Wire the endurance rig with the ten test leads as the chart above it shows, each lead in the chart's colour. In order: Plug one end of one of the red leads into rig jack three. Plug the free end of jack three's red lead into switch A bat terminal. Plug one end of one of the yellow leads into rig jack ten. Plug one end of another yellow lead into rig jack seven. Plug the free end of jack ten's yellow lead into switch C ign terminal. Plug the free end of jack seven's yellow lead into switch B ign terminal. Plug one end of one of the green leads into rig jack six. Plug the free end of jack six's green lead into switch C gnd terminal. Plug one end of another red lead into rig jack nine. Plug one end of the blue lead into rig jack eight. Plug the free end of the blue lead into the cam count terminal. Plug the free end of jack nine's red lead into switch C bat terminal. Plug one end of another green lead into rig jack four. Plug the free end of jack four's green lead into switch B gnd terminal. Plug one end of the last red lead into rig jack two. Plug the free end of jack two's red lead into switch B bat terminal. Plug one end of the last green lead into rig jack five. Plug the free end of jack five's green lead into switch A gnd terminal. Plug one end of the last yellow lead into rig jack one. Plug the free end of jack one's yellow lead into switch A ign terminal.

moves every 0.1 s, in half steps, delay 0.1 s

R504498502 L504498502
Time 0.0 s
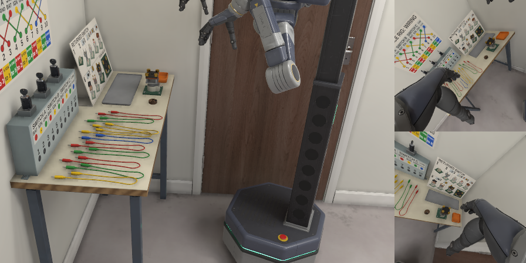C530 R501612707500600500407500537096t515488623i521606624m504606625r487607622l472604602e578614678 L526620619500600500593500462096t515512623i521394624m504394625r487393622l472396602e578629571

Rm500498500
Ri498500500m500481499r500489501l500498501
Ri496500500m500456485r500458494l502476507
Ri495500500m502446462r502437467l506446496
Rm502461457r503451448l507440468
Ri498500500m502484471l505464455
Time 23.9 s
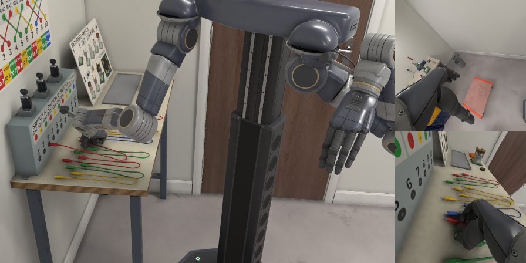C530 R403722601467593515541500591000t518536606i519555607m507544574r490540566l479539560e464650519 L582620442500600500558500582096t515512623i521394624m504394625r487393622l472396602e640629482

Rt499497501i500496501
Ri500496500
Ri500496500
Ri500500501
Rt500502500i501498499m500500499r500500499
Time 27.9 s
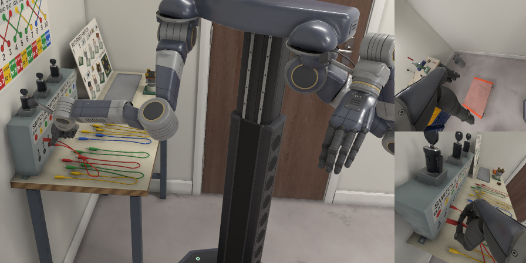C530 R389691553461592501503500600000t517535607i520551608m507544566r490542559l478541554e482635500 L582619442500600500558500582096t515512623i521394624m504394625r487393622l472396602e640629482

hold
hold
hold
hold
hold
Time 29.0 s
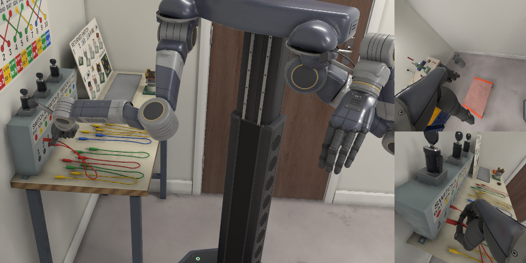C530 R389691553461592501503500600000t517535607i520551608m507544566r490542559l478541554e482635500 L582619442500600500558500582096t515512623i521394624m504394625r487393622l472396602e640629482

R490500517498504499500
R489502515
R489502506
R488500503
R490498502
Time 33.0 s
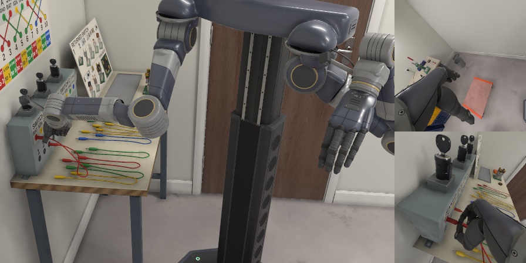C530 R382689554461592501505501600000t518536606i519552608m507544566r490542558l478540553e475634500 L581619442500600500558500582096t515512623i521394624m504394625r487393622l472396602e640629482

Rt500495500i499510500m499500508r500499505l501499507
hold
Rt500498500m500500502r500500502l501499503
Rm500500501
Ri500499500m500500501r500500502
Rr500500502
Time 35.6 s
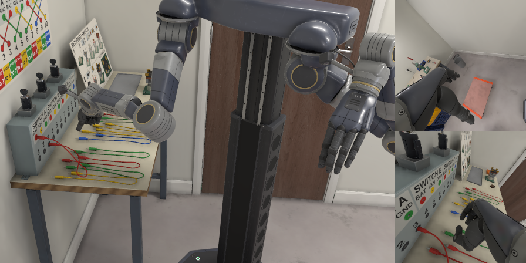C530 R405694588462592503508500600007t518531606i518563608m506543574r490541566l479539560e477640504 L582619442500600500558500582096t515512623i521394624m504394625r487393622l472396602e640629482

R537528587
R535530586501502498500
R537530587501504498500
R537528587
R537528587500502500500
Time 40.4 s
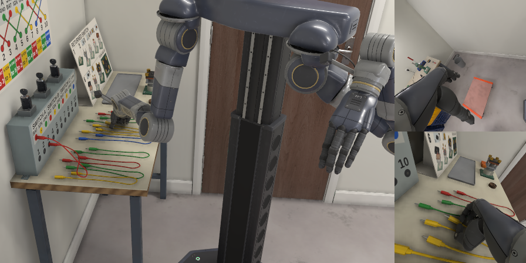C530 R421722638464593506517500598000t518536605i519553607m506544567r490540559l479539554e476666542 L582619442500600500558500582096t515512623i521394624m504394625r487393622l472396602e640629482

R500492500500502500500t500510495i501491495m500500497
R497476503t501510495
R481462513499504502500t501508496i499492496m500501498r499501499l500501499
R463458527499508502500t501504498i496496498
R446472541501508503500t502503499i498496498m500501499r499501499l500501499
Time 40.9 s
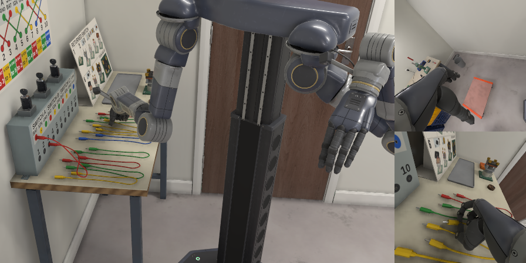C530 R418716640464593507520501598000t516538605i520553607m506544563r490542557l478541552e471666544 L582619442500600500558500582096t515512623i521394624m504394625r487393622l472396602e640629482

R433488551501508503500t502505498i501495497r500502499
R426494556501508503500t502507497i502493496
R426494556501508503500t502508497i502492496
R435494547503508503500t502509496i501491495
R445494534503508503500t502510495i499491494
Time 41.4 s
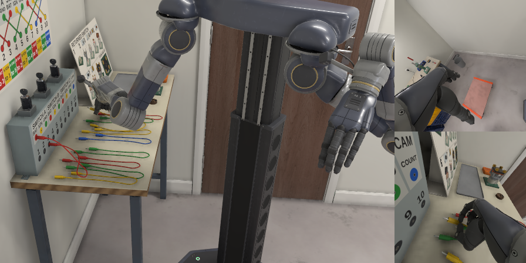C530 R399713654463592510528501596000t517537606i523552608m506545563r490543556l478542551e447656555 L581619442500600500558500582096t515512623i521394624m504394625r487393622l472396602e640629482

R463498518503508503500t502511495i499490494
R478498505501506503500t502509496i500491495
R492500498501504503500t502506498i501494497
Rt502505498i501495497
R500500500
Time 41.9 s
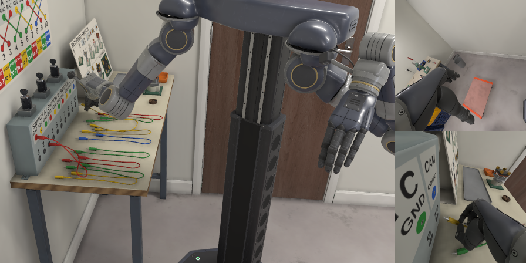C530 R392712657461591513533500594000t516537606i519552608m506545563r490543556l478542551e443654558 L581619442500600500558500582096t515512623i521394624m504394625r487393622l472396602e640629482

hold
hold
R502500501
hold
hold
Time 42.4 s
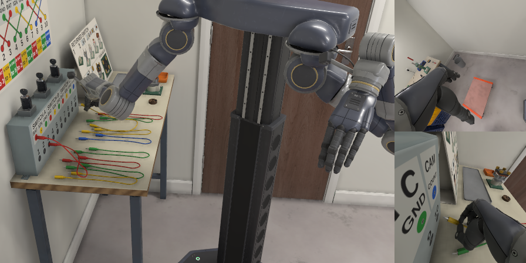C530 R392712657461591513533500594000t516537606i519552608m506545563r490543556l478542551e443654558 L581619442500600500558500582096t515512623i521394624m504394625r487393622l472396602e640629482

hold
R503500499
hold
hold
hold
R497508507499492502500
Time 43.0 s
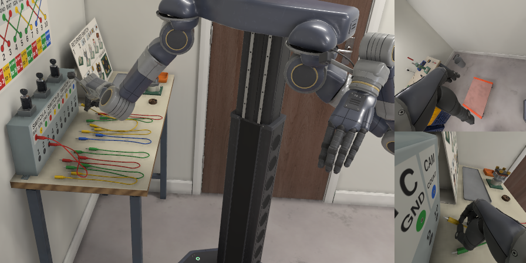C530 R392712657461591513533500594000t516537606i519552608m506545563r490543556l478542551e443654558 L581619442500600500558500582096t515512623i521394624m504394625r487393622l472396602e640629482

R492516512500482504500
R492518514501478507500
R493514515503480508500t502506497i501494496
R493506510i501495497
R490500502
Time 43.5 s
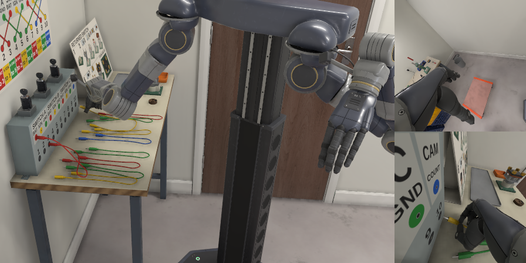C530 R390716660456589508518500598000t517537606i519552608m506545563r490543556l478542551e445655562 L581619443500600500558500582096t515512623i521394624m504394625r487393622l472396602e640629482

R488500501500498500500
R490500502
R493494501
R496490498
R501488498
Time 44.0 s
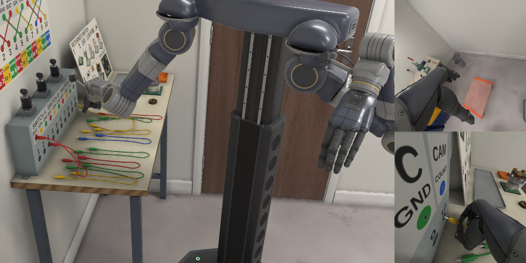C530 R387715660456589508517500599000t516537606i519552608m506545563r490543556l478542551e444655562 L581619443500600500558500582096t515512623i521394624m504394625r487393622l472396602e640629482

R500486500t502507497i501493496
R498486499t502508496i502492495
R498486499t503509495
R496486500t503510495i502490494e491492496
R492486498t502511494i499489493
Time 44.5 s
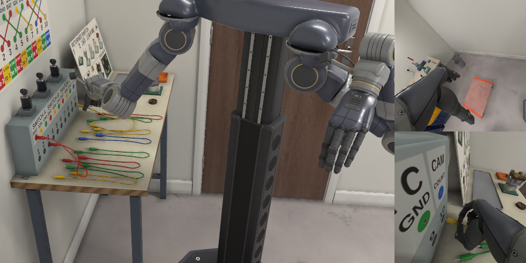C530 R389713660456589508518500598000t517537607i522552609m506545563r490543556l478542551e443654561 L582619443500600500558500582096t515512623i521394624m504394625r487393622l472396602e640629482

Rt502512494
R496494500
R496496500i502489493
hold
hold
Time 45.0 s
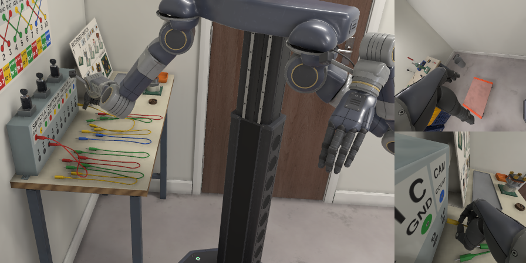C530 R388711659456589508517500598000t516537607i519552608m506545563r490543556l478542551e443654561 L582619443500600500558500582096t515512623i521394624m504394625r487393622l472396602e640629482

R490496498
R484494497
R477492496
R477494496
R476496495
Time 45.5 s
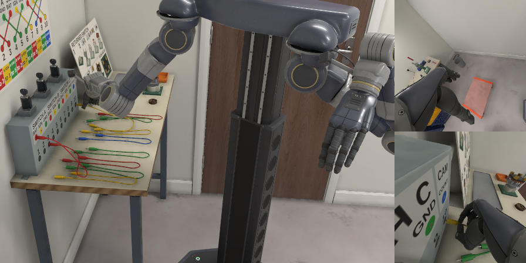C530 R387711659456590508518500598000t516538607i520552608m506545563r490543556l478542551e442653561 L582619443500600500558500582096t515512623i521394624m504394625r487393622l472396602e640629482

R473498496
R474496495
R482498496
R493498497
R503498497
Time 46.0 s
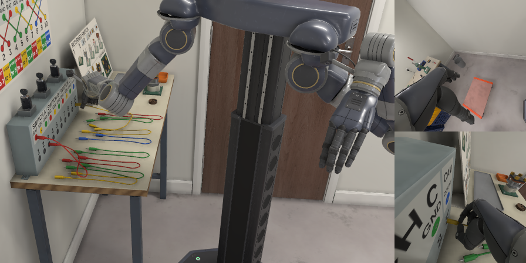C530 R386711659456589508518500598000t516538607i520553609m506545563r490543556l478542551e441653561 L582619443500600500558500582096t515512623i521394624m504394625r487393622l472396602e640629482

hold
R503498499
hold
hold
Rt503512493i502488492
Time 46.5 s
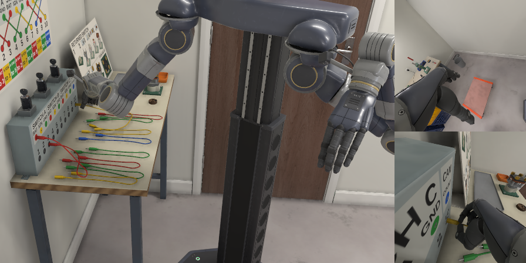C530 R386710659456589508517500599000t516538607i520553609m506545563r490543556l478542551e442653561 L581619443500600500558500582096t515512623i521394624m504394625r487393622l472396602e640629482

R501498498t503508495i501493494m500500503r500499502l500499501
Rt502500498i500502498m500499506r500498505l501498506
Rt502495500i499508499m500499509r500496507l501498505
Rt502494500i499509500m500500506r500498507l500499503
R502500501m500501504l500500502
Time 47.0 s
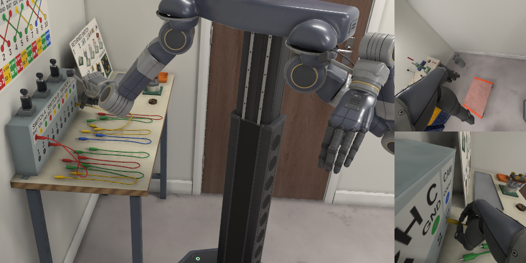C530 R386710659455589508517500599003t518534606i518560608m506544571r490540563l479539556e442653561 L581619442500600500558500582096t515512623i521394624m504394625r487393622l472396602e640629482

Rt500498500i499502500m500500502r500500502
Rm500500502r500500502l501500502
hold
Rm500500501l500500502
R504500500
R509496500l500500501
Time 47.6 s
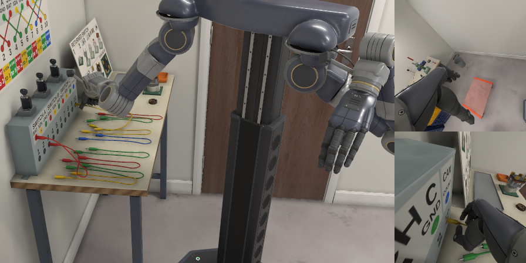C530 R386710659455589508517500599006t518532606i518562608m506544574r490540566l478539559e442653561 L581619442500600500558500582096t515512623i521394624m504394625r487393622l472396602e640629482

R515492500
R522482501
R524474500
R516480499
R506494501
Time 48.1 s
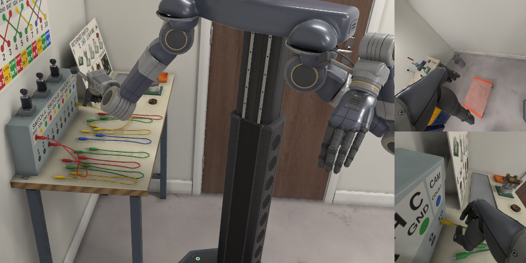C530 R391706659455589508517500599006t518532606i518562608m506544574r490540566l479539559e444655558 L581619442500600500558500582096t515512623i521394624m504394625r487393622l472396602e640629482

hold
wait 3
R502498501
R501498503
hold
hold
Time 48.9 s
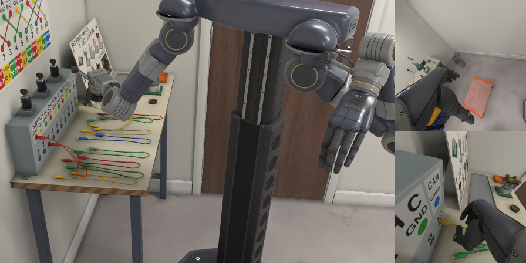C530 R391706659455589508517500599006t518532606i518562608m506544574r490540566l479539559e444655559 L581619442500600500558500582096t515512623i521394624m504394625r487393622l472396602e640629482

hold
R515492487t500497500i500503500
R529488469499498497500
R529498445498496495500i500502500
R524510423499494493500
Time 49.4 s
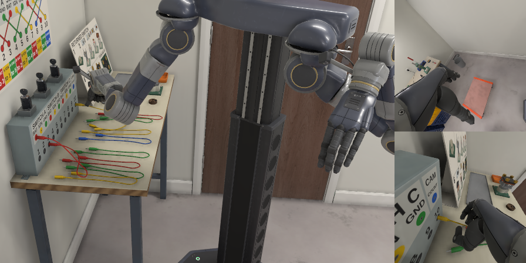C530 R395705652457590506516500599010t518529606i518565608m506544574r490540566l479539559e450658553 L581619443500600500558500582096t515512623i521394624m504394625r487393622l472396602e640629482

R520516412500494491500e562524442
R519518410498494490500e564520446
R519518410498494490500e569518455
R519520416498492490500e569514464
R516526432497492492500
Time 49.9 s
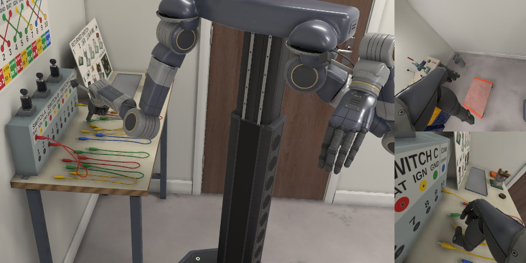C530 R401710628464593504510499600010t518529606i518565608m506544574r490540566l479539559e468663540 L581619442500600500558500582096t515512623i521394624m504394625r487393622l472396602e640629482

R512530450497494492500
R506528472498494490500
R502524492498494490500
R500514500498496495500
R501504503
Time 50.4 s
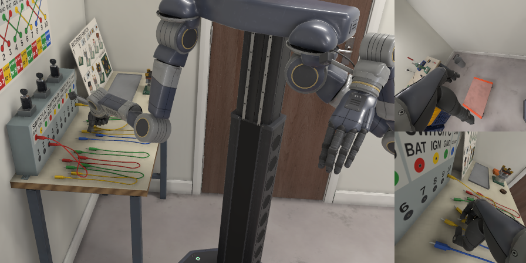C530 R403716620471596501505500600010t518529606i518565608m506544574r490540566l479539559e473664539 L581619442500600500558500582096t515512623i521394624m504394625r487393622l472396602e640629482

hold
hold
R488508501
R477516503500498500500
R477524503
R483528503
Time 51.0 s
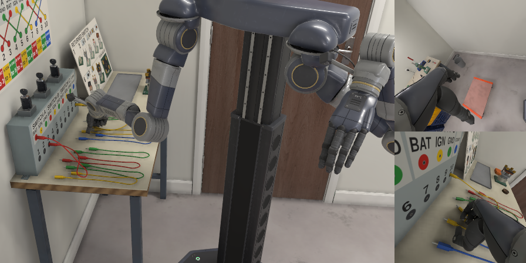C530 R400718621471596501504500600010t518529606i518565608m506544574r490540566l479539559e470664539 L582619442500600500558500582096t515512623i521394624m504394625r487393622l472396602e640629482

R492522503
R499514502
hold
hold
R500510500
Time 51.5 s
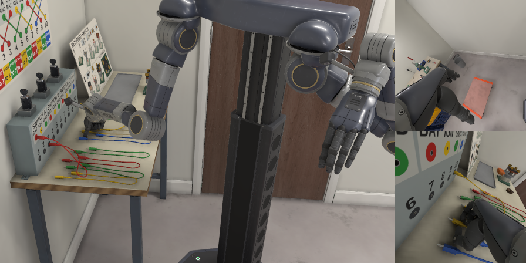C530 R398722621471596501503499600010t518529606i518565608m506544574r490540566l479539559e469664540 L582620442500600500558500582096t515512623i521394624m504394625r487393622l472396602e640629482

Rr500501499
hold
Rt500504500i500496500
Rt500505500i501495500
Ri501495500r500500501
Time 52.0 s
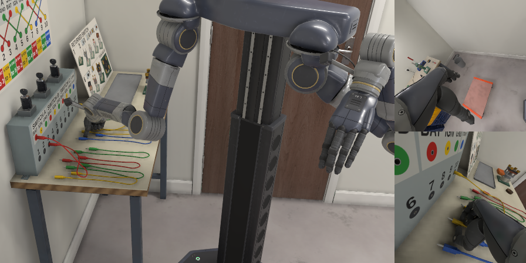C530 R398722621471596502503499600006t518532606i518562608m506544574r490541566l479539559e469664540 L582620442500600500558500582096t515512623i521394624m504394625r487393622l472396602e640629482

Ri501495500
Rt500501500i500495500
Ri499500500
Rt500500499i500499499r500500499
Rt500502498i501497498m500500497r500500497l500500498
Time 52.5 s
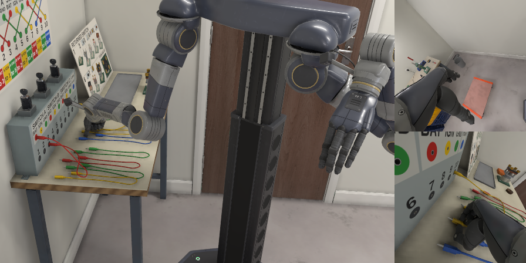C530 R398722621471596502503499600002t518534606i518558608m506544574r490541566l479539560e469664540 L582620442500600500558500582096t515512623i521394624m504394625r487393622l472396602e640629482

Rt500504497i501494497l501500497
Rm500500497r500500497
Rt501505498i501494498m500500497r500500497l501501497
Rm500500497r500500497
Rt500506498m500500497l500500498
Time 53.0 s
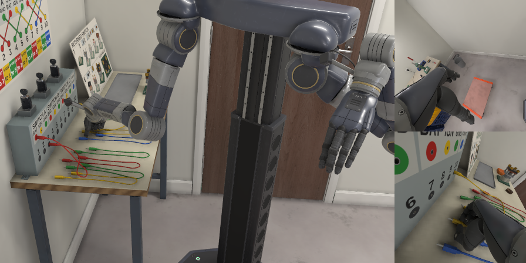C530 R398722621471596502504499600000t518535605i519556608m507544569r490540561l479540555e469664540 L582620442500600500558500582096t515512623i521394624m504394625r487393622l472396602e640629482

Rt500506498i501494497m500500497r500500497l500500498
hold
Rm500500497r500501497l500501498
hold
hold
